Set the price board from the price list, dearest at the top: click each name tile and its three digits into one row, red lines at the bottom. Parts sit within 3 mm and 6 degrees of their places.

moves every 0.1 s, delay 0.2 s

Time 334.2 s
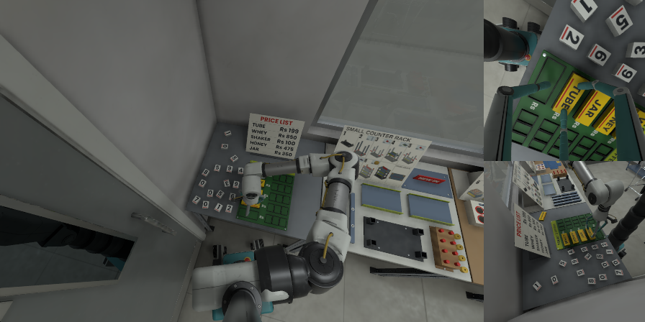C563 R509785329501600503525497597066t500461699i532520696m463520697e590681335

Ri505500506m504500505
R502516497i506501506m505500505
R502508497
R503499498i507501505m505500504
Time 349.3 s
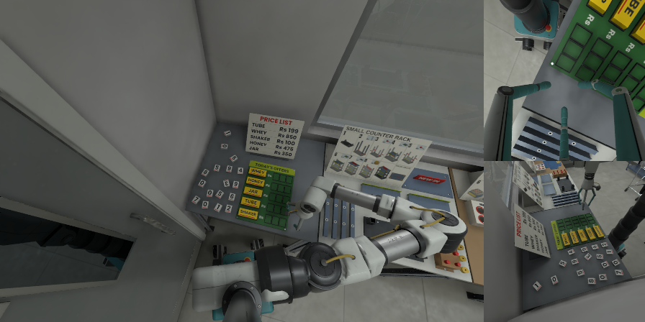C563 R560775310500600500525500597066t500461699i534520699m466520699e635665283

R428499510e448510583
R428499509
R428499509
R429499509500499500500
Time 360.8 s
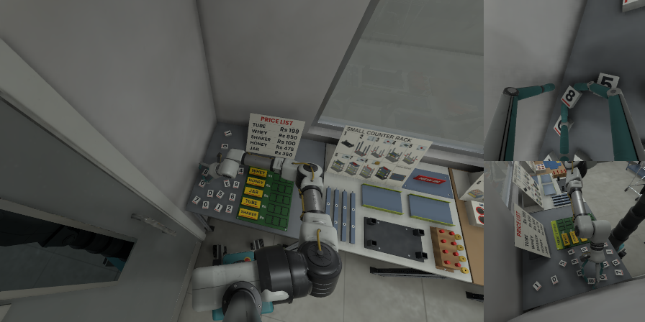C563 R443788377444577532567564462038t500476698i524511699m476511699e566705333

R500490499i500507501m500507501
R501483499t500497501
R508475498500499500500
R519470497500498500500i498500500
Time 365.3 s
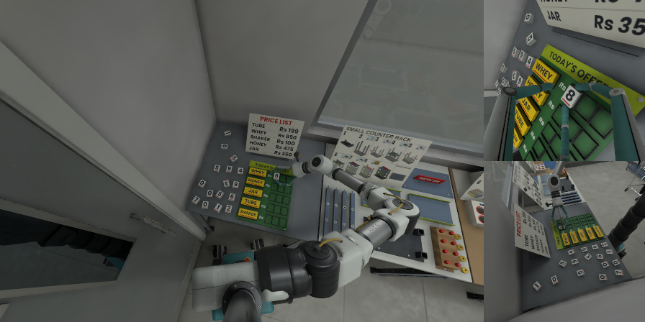C563 R545783370442580514577560481055t500466700i529517699m471518699e628684292

R491496492495500478500
R491498491495500478500
R490499491495500477500
R491501491495500477500
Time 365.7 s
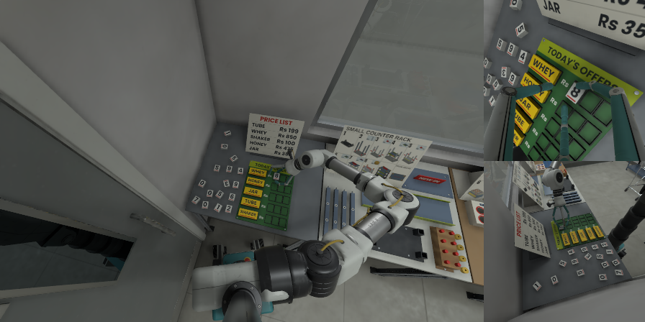C563 R543781368461591509589541478055t500466700i530517699m471517700e625681300

R490502491495501477500e473497537
R492503493496501481500
R494501495
R498500497498500493500
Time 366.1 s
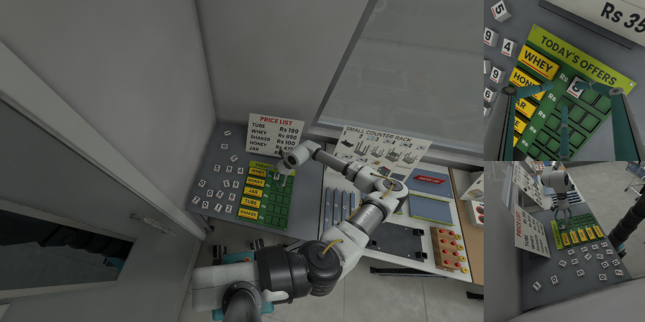C563 R542783364483599504596517476055t500466700i530517699m471517700e617680310

hold
hold
R499499498500500500500
hold
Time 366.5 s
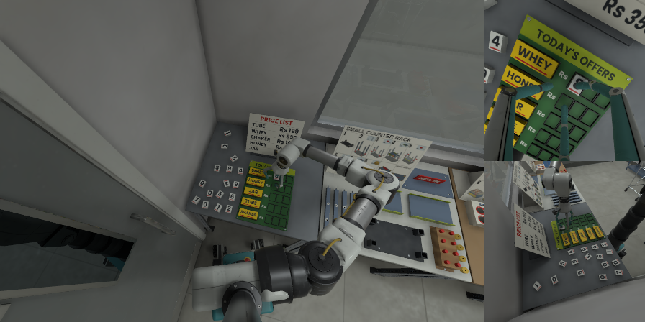C563 R542783364492600502597509476055t500466700i530517699m471517700e615680313

hold
R499505499
R499512499
R499518499
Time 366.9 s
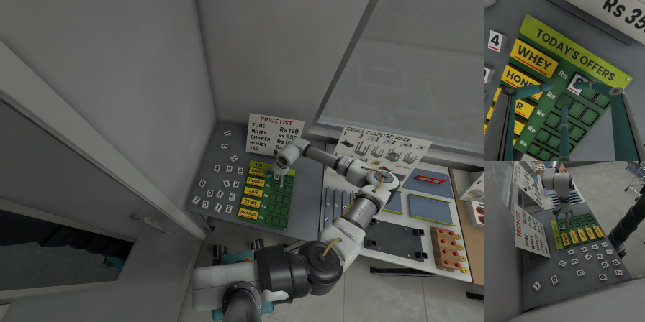C563 R542784364491600502597509476055t500466700i530517699m471517700e616680313

R498522498
R498522497i503500503
Ri504501505
Ri506500507
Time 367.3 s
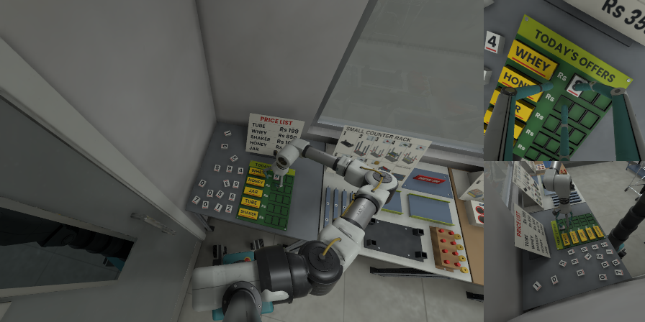C563 R542785366492600504597508476053t500466700i526517695m471517700e615681315

Ri508501509
Ri509501509
Ri510501510
R498516495i511501510
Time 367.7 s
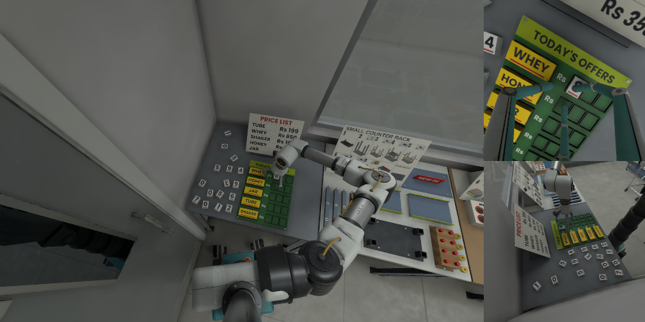C563 R543786367494600506597508476053t500466700i525517694m471517700e615681316

R499509495i512501510
R498501495
R495493498496501504500i512500508
R490486503497504505500i511501505
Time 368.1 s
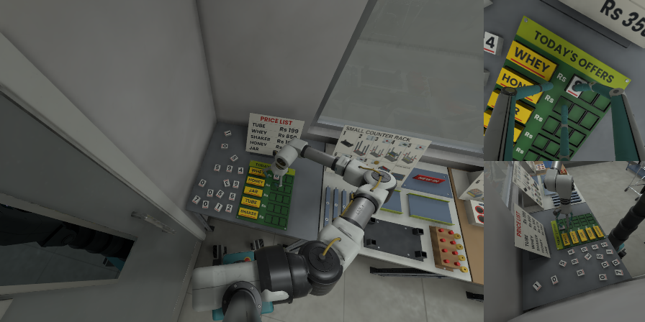C563 R543785367494600506597507476053t500466700i526517699m471517700e615681316

R478485513499508506500i510500503
R465485522500511506500i506500500
R454488528501514506500i496500496
R449492532502517506500i493500495
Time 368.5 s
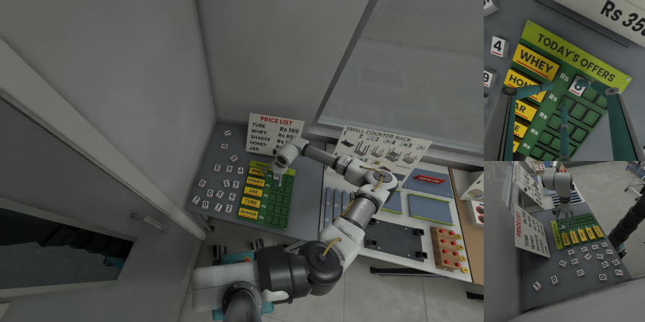C563 R538781367490599504595511471060t500466700i537517705m471517700e613681316

R445496535503518506500i494500496
R444497535503518506500e463508527
R444498535504518505500
R444498536504519505500
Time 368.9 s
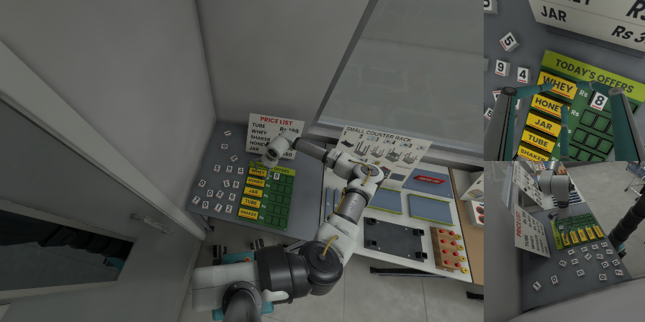C563 R522779377485599508587517455056t500466700i530517700m471517700e602684324

R443498535505519505500
R443498535505519505500
R445498534505518505500
R447500532505517505500
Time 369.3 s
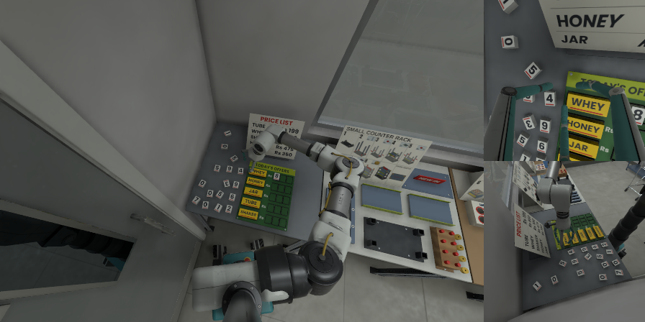C563 R505779389482597515575523439056t500466700i530517700m471517700e588686332

R454504528505515504500
R461509523504513503500
R473511515503510502500
R484513509503507502500
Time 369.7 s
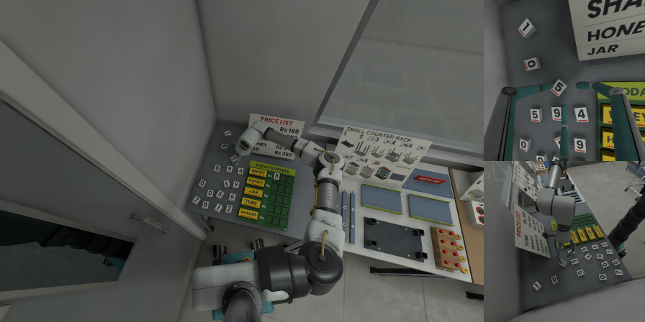C563 R489780400481595522562530427056t500466700i530517700m471517700e575689337

R492510503502505501500
R497507501
R498503500
hold
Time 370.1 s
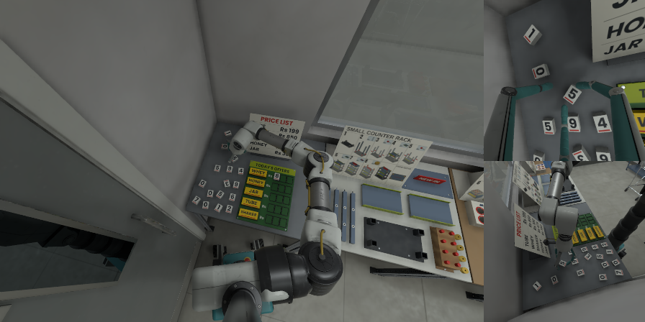C563 R484783403481595526555533423056t500466700i530517700m471517700e570691338

R499500499
hold
hold
R500501497500499500500
R500503496
